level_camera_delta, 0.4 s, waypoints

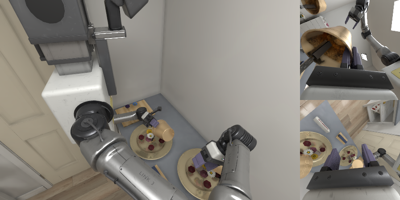R 206 566 265, -57 82 -11, -81 -58 -9, 60. L 37 664 541, 53 -29 -80, -54 -84 -4, 6. Base. Camera 975, 0 66 75, 100 0 0

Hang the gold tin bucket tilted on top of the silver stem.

L497502506500500500494 B500500500
